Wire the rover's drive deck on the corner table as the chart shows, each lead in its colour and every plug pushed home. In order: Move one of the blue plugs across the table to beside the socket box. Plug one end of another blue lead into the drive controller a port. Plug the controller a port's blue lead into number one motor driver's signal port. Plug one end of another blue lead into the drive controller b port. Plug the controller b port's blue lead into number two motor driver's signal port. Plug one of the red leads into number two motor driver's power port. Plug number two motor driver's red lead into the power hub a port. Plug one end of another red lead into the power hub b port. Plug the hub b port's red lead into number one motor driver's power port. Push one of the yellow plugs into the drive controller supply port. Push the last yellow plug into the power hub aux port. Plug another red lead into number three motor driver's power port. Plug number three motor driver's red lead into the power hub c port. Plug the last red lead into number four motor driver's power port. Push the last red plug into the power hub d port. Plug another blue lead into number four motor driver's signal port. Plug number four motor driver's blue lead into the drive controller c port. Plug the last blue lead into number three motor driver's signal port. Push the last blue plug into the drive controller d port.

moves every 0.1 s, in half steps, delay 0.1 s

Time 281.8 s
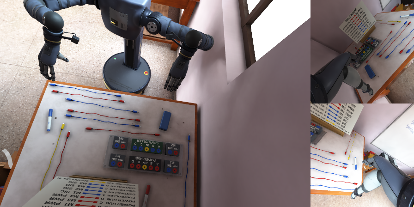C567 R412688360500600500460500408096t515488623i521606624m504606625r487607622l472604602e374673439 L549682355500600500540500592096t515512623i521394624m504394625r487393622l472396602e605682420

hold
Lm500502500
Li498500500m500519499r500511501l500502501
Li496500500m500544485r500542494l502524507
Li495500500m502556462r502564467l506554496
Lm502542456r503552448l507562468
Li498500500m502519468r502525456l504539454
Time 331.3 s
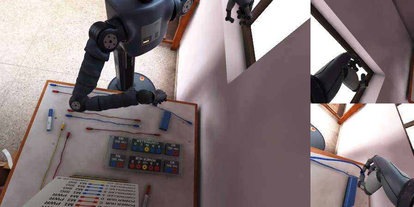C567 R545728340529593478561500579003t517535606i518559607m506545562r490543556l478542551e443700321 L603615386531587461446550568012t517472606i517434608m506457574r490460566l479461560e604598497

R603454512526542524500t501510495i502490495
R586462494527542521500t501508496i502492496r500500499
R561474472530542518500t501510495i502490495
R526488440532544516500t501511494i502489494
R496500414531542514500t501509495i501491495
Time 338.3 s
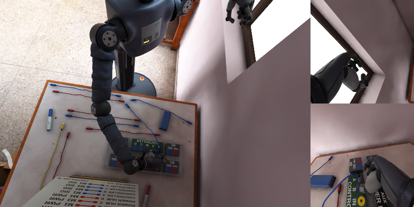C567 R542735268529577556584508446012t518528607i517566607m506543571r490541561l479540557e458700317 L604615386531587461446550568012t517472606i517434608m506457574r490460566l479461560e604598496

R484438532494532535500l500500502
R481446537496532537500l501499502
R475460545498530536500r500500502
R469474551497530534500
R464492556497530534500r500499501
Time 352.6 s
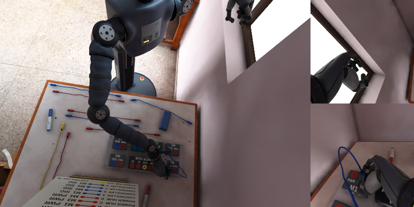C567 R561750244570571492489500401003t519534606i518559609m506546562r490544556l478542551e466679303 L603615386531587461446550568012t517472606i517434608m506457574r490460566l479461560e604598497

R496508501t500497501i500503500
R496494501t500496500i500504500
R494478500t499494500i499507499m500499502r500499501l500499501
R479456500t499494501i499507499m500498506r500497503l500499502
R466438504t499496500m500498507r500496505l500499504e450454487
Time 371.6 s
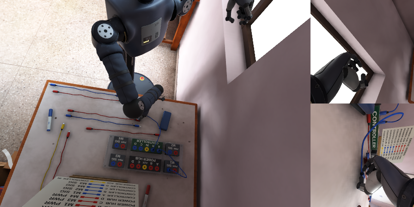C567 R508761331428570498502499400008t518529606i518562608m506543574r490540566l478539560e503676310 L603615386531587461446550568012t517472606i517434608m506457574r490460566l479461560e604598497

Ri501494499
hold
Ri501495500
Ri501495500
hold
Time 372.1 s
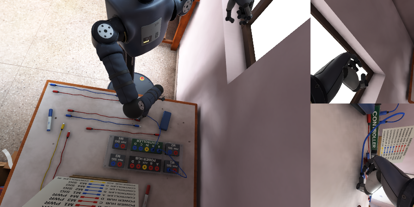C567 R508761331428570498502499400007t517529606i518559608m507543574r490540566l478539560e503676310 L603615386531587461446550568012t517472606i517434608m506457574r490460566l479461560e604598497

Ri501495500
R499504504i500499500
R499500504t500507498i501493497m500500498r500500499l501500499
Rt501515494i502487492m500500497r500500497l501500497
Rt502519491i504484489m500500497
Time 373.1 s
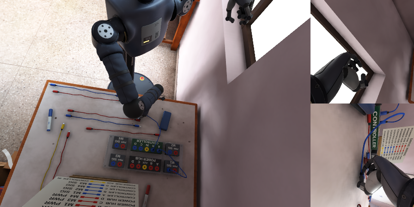C567 R508761331428569498503500400002t518533607i518557608m507543568r490540561l479540555e503676310 L604615386531587461446550568012t517472606i517434608m506457574r490460566l479461560e604598497

R500500500m500500497l500500498
Rm500500497r500501497l500500498
hold
Rm500501498l500501498
Rt501511494i503487492l500501499
R499502498t500503498i501496498m500500501l500500501
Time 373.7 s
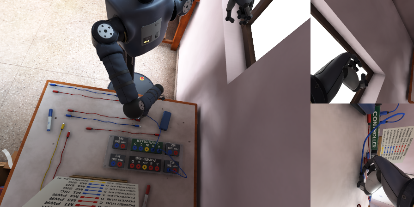C567 R508761332428569498503500400003t518533607i518557608m507544564r490541557l479541552e503676310 L603615386531587461446550568012t517472606i517434608m506457574r490460566l479461560e604598497

Rt500499500i500501500r500499501
Rt500497500i500502500
Rt500495502i499504500
R498498499t500495501i499505500
R498494501t500492499i499511499m500500504r500500503l501499502
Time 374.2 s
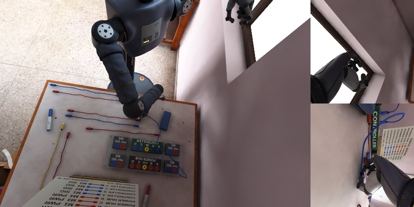C567 R508761331428569498502500400008t518529607i518561608m507543565r491540558l479540553e503676310 L604615386531587461446550568012t517472606i517434608m506457574r490460566l479461560e604598497

R500486500t499492499i499508499m500500506r500500504l500499504
R500474500t499498499i499505499m500500506r500499504
R500464500t500502500m500500505r499501504l500500503
R500458500t500503500i500499500r499501504
R500462500m500500502l500500502e504470493
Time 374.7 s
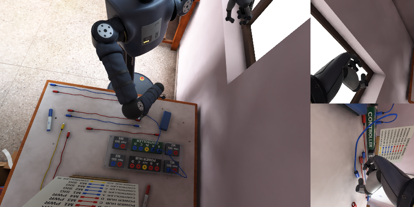C567 R508754331428570498503500400016t517525606i517569607m507543573r490540564l478539558e502672308 L604615386531587461446550568012t517472606i517434608m506457574r490460566l479461560e604598497

R500474500r500500502e509472495
R500486500e508484500
Rl501500501
hold
hold
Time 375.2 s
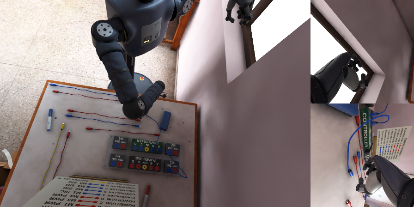C567 R508750331428569498502500400015t517526606i517568607m507543574r490540566l479539559e503668307 L604615386531587461446550568012t517472606i517434608m506457574r490460566l479461560e604598497

R499520502
R497538503500502500500t500503499i500497499r500500499l500500499
R499544502t500502500i500498500m500500501r500500501l500499500
R498538501t500504499i500497499m499500500r500500499l500500499
R498530501t500500501i500500501m500500501r500500501l500500501
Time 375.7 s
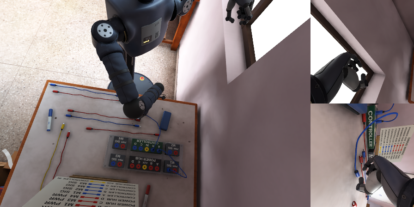C567 R507758332428569499501500400012t517528606i517566607m506543574r490540566l479539559e504673309 L604615386531587461446550568012t517472606i517434608m506457574r490460566l479461560e604598497

R500522500t500502499i500497499m500500499r500500499l500501500
R501514502t500499501i500501501m500501500r500500501l500500501
R500510500
Rm500500501
hold
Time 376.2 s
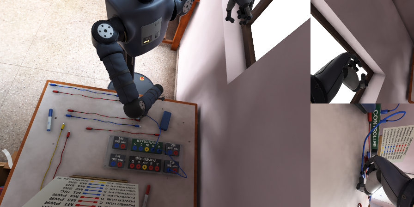C567 R507762332428569499502500400011t517529606i518565607m506544574r490540567l478539560e504676310 L604615386531587461446550568012t517472606i517434608m506457574r490460566l479461560e604598497

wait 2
R500504500t501504501i501496501
R500506500
Rt501504500i501495500
Rt501503500i501495500
Ri501495500
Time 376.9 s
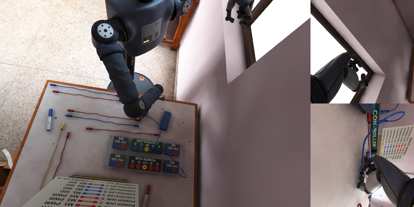C567 R507762332428569498502499400006t517532606i518564608m506543574r490540567l478539560e504676310 L603615386531587461446550568012t517472606i517434608m506457574r490460566l479461560e604598497

Rt501499500i501495500
Rt501497500i501494500
hold
hold
Ri501494499
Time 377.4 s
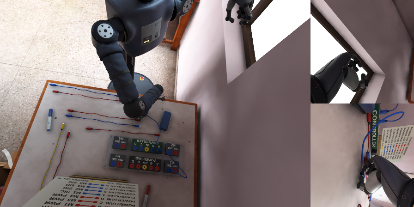C567 R508761331428569498501499400006t517531606i518561608m506543574r490540567l478539560e504676310 L603615386531587461446550568012t517472606i517434608m506457574r490460566l479461560e604598497

hold
Ri501494500
hold
Ri501495500
R497506505t500499500i501495500
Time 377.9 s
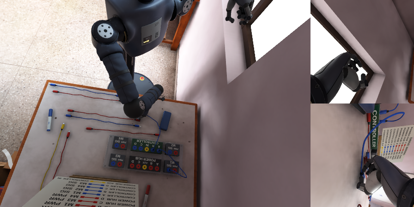C567 R508761331428569498501499400006t517530606i518558608m506543574r490540567l478539560e504675310 L603615386531587461446550568012t517472606i517434608m506457574r490460566l479461560e604598497

R497502505i501494500
R499500504t500502499i500498499r500500499
R499500502t501511496i501493495m500500498r500500497l501500498
Rt502517492i503488490m500500497
Rt502514493i503487491m500500497r500500497l501500497
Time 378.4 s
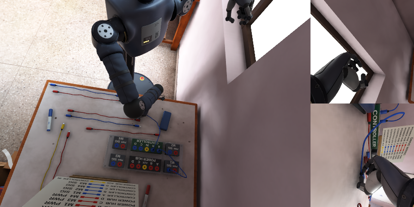C567 R507761332428570499502500400003t518532606i518557608m506543573r490540565l479539559e504675310 L604615386531587461446550568012t517472606i517434608m506457574r490460566l479461560e604598497

Rt500508496i502491494m500500497r500500497l501500497
Rt500506497i502491495m500500497r500500497
Rm500500497r500500497l501500498
Rm500500497r500500497l500500498
hold
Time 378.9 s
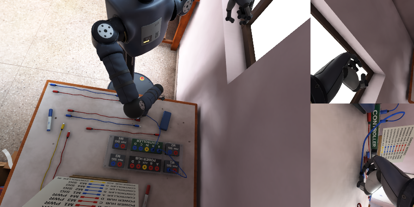C567 R507761332428569499502500400002t518533606i519557608m507543569r490540561l479539555e504675310 L604615386531587461446550568012t517472606i517434608m506457574r490460566l479461560e604598497

R500498500m500500497r500501497l500500498
hold
Rm500500497l500501498
hold
Rm500501498r499501499
hold
Rt499506496m500501499r500501499l500501499
hold
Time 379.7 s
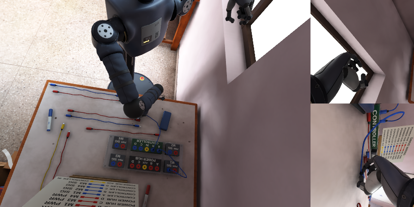C567 R507761332428569499502500400003t519533607i519557608m507544563r490541557l478540552e504675310 L604615386531587461446550568012t517472606i517434608m506457574r490460566l479461560e604598497

hold
R500498500r500502499l500501500
hold
hold
hold
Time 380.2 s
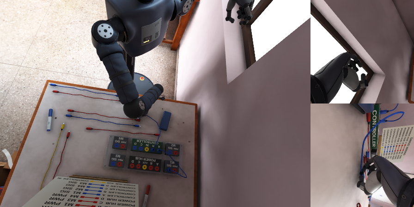C567 R507761332428569499502500400003t518533606i519557609m507545563r490543556l478542551e504675310 L604615386531587461446550568012t517472606i517434608m506457574r490460566l479461560e604598497

Rt500503498i501495497
Rt500501500i500499500
Rt500498500i500501500
Rt500496501i500503500
Rt500495501i500504500
R500496500t499493499i499509499m500499502r500499502l500499501
R500486500t499496499m500499506r500498505l501498503
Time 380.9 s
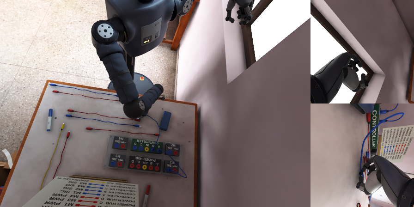C567 R507761332428569499502500400009t518529607i519561609m507545563r490543556l478542551e504675310 L604615386531587461446550568012t517472606i517434608m506457574r490460566l479461560e604598497

R500474500m500498507r500498504l501498506e502480493
R500464500i499502500m500499507r500498507l500500504e501472489
R500458500m500500505l500500503e499472490
R500462500m500501504r500499505l500500502e502470491
R500472500e507474496
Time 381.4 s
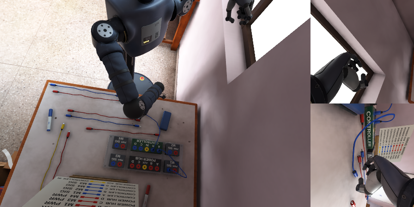C567 R507753332428570499502500400015t517525606i517568608m507543572r490540563l478540556e504670308 L604615386531587461446550568012t517472606i517434608m506457574r490460566l479461560e604598497

R500484500l500500502e506484498
Re502494499
Rl501499501
Rl501499501
R500504500t500501500i500499500
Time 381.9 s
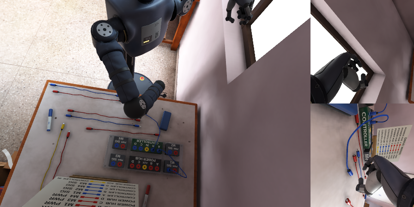C567 R507749332428569499502500400015t517526606i517568608m507544574r490540566l479539559e504666307 L604615386531587461446550568012t517472606i517434608m506457574r490460566l479461560e604598497

R499522502500496500500t500503499i500497498
R499540502500494500500t500502500i500498500
R499546502500494500500t500503499i500497499r500500499l500500499
R500540500t500505498i501495498m500500497r500500497l500500498
R498530501t500499500i500499500m499500500r499500500l500501500
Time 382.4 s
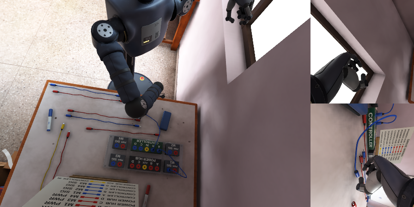C567 R507758332428569496505500400010t517529605i518564607m507544573r490540565l479539559e506672310 L604615386531587461446550568012t517472606i517434608m506457574r490460566l479461560e604598497

R500522500t500499501i500502501m500500501l500500501
R500514500m500500502r500500502
R501510502t500499501
hold
R500504500
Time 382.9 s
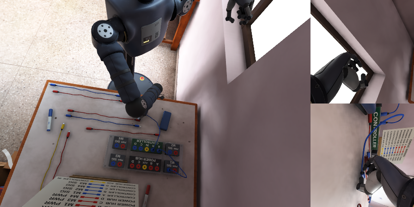C567 R507762332428569496505500400011t517529606i517566607m506544574r490540566l479539560e506675311 L603615386531587461446550568012t517472606i517434608m506457574r490460566l479461560e604598497

hold
hold
Rt501504501i501495501
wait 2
Rt501503500i501494500
hold
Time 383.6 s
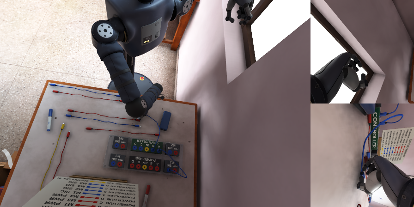C567 R507761332428569496505499400007t517532607i518564608m506544574r490540566l479539560e506674311 L603615386531587461446550568012t517472606i517434608m506457574r490460566l479461560e604598497

Rt501499500i501494500
Rt500496500i500494500
hold
Ri501494499
Ri501494499
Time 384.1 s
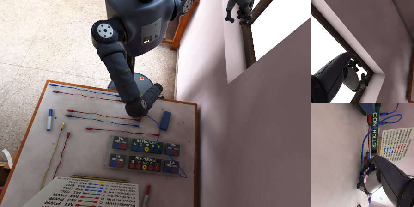C567 R508761332428569496505499400007t517530606i518560609m506544574r490540566l479539560e506674311 L603615386531587461446550568012t517472606i517434608m506457574r490460566l479461560e604598497

hold
Ri501495500
hold
Ri500497500
Rt501507497i501494496m500500499r500500499l500500499
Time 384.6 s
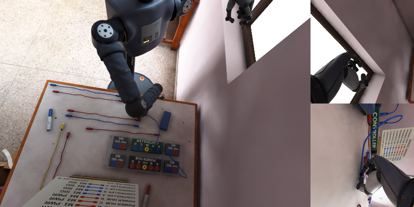C567 R508761332428569496505499400006t517529607i519556608m506544574r490540566l479539560e506674311 L603615386531587461446550568012t517472606i517434608m506457574r490460566l479461560e604598497

Rt502514494i503488492m500500497r500500497l501500497
Rt502519491i504484489
Ri504483489m500500497r500500497
Ri504481488m500500497r500500497l501500497
Rm500500497r500500497
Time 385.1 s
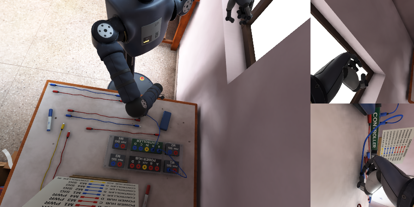C567 R508761332428570496505500400003t517533607i518557608m507544571r490540563l479539557e506674311 L604615386531587461446550568012t517472606i517434608m506457574r490460566l479461560e604598497

Rm500500497r500500497
Rm500500497r500500497l500500498
hold
R498500501m500500497r500501498l500501498
R498488501
R498470494501500498500e499470488
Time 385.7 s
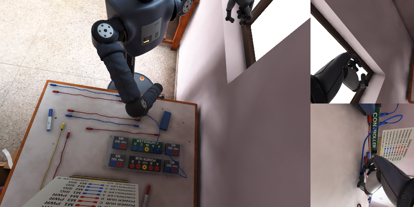C567 R507761332428570496505500400003t518533607i519557609m507544565r491540558l479540553e506674310 L604615386531587461446550568012t517472606i517434608m506457574r490460566l479461560e604598497

R502454485500498492500t501513492i503484489m500501498r499501498l500501499e489454478
R514440469501498481500t500508495i502488493m500501498e470438467
R529426450503496468500t500506496i502490494e448412457
R550420442504496457500t500508494i502488492r500502499l500501499
R566422447504496455500t500507495i501489493
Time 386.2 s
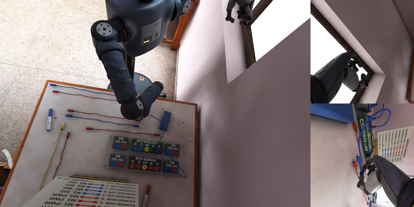C567 R511748326439579496507500400003t518533607i520556609m507545563r490541556l479541551e500660304 L604615386531587461446550568012t517472606i517434608m506457574r490460566l479461560e604598497

R578426454504494455500t500506496
R585430456504494455500e452438487
R587434454505494453500t500507496e447450490
R582438445507494452500t500506496e437460491
R572442433506494450500t501508495i500488492e422474491
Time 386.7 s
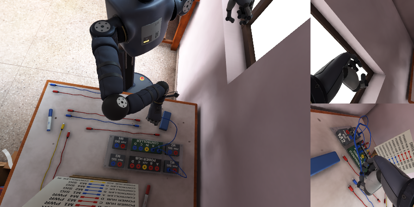C567 R536728312481598498513500401003t518533607i521556609m507545563r490543556l478542551e482640298 L604615386531587461446550568012t517472606i517434608m506457574r490460566l479461560e604599497

R563442417506496450500t501510494i500486491e415482494
R554454407508494450500t502512493i502484489e407498496
R550468398508494450500t501514491i504483488e416512499
R546492395508494450500t501516490i504481487e434530501
R546518395510494447500i504481486e452548501
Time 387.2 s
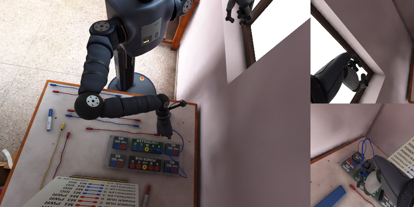C567 R553716289526597505518500402003t519533607i518557609m507545563r490543556l478542551e461640297 L603615386531587461446550568012t517472606i517434608m506457574r490460566l479461560e604598497

R539550405510496447500e469570501 Le498502501
R530580425510496447500i504481486e478592504
R519596451510496455500
R506600477507496467500
R498584494504498478500
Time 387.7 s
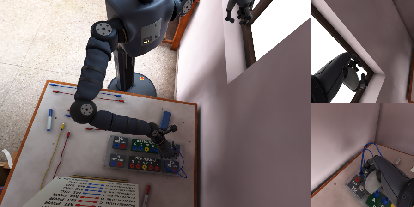C567 R564731269563576515523500403003t519533607i519557609m507545563r490543556l478542551e457662299 L604615386531587461446550568012t517472606i517434608m506457574r490460566l479461560e604599497

R494562502t501519488i504480487
R497538503
hold
Rt501518489i504481487
Rt500514492i503485491m500501499r499501499
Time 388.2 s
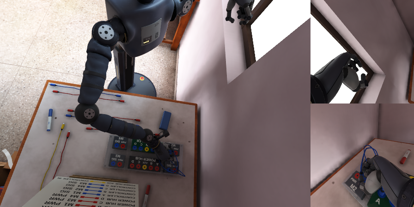C567 R564742269568572517524500403003t519533608i519556609m507545563r490543556l478542551e456671301 L604615386531587461446550568012t517472606i517434608m506457574r490460566l479461560e604599497

Rt500510494i502488493
hold
R500502500
Rm500500501
R498508499501500498500
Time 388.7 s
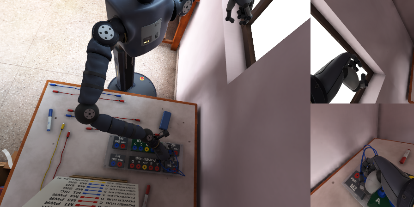C567 R564742269568572516524500403003t518533607i521556610m507546562r490543555l478542551e456671301 L604615386531587461446550568012t517472606i517434608m506457574r490460566l479461560e604599497

R495514497
R495518497i500487493r500500501
R499516498i500488493
R500512500t501511494i501486492
Rt501514492i503484490
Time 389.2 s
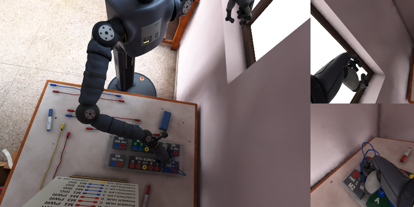C567 R563746268568571517524500403003t518533607i518556610m507546563r490543556l478542551e457674302 L603615386531587461446550568012t517472606i517434608m506457574r490460566l479461560e604599497

Rt501516491i504483489
R499502502t501517489i504481487
Rt502519488i504480485
R499504502t502520488i504479485
R497510503
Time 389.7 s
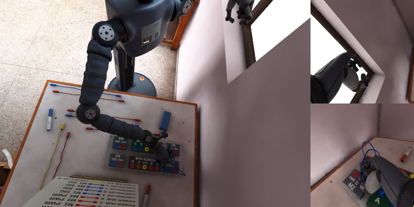C567 R563746269568571517524500403003t518533607i518556610m507546563r490543556l478542551e456674302 L604615386531587461446550568012t517472606i517434608m506457574r490460566l479461560e604599497

R497516503
R499518502
R498516501
R498516501
R498516501
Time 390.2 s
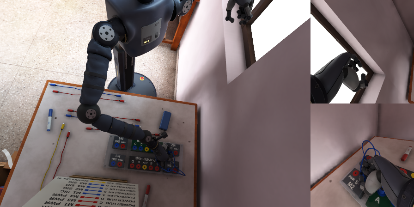C567 R563748269568571517524500403003t518533607i519556610m507546563r490543556l478542551e457676303 L603615386531587461446550568012t517472606i517434608m506457574r490460566l479461560e604599497

R496518501
R495518504
R497518505
hold
R499516504
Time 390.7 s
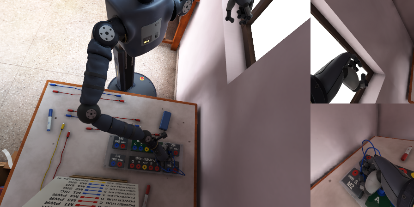C567 R563748269568571517524500403003t518533607i519556610m507546563r490543556l478542551e457677303 L604615386531587461446550568012t517472606i517434608m506457574r490460566l479461560e604599497

R501514504
R499514502
hold
hold
R497518503t502519489i503480486m500499501l500500501
R497520503t501511495i502489492m500498504r500499502
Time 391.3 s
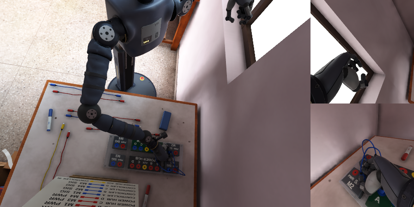C567 R563749269568571517524500403003t518533607i519556610m507546563r490543556l478542551e457677303 L603615386531587461446550568012t517472606i517434608m506457574r490460566l479461560e604599497

Rt500501499i500503497m500498507r500499505l501498505
R499514502t498495499i497509498m500501508r500498505l501498507
R499496502t498494500i493511499m500500506r500499505e498492499
R496478499t499494500i496509500m500500505r500499504l500499504e491482496
R482458497t500498500i498503500r500499504l500500502e476472495
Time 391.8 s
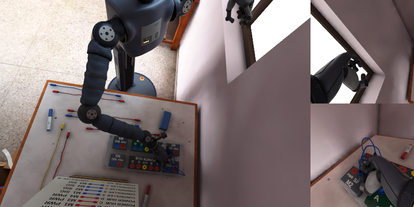C567 R562749269567572517524501403012t517528607i518565607m507544572r490541562l479540558e457675302 L603615386531587461446550568012t517472606i517434608m506457574r490460566l479461560e604598497

R467440493r500499505e458456493
R452416487t500501500e444438495
R449404488500498500500r500500502e439424499
R465418495495484504500i500499500r500500499e462424497
R489442505488468508500r500500499e490426493
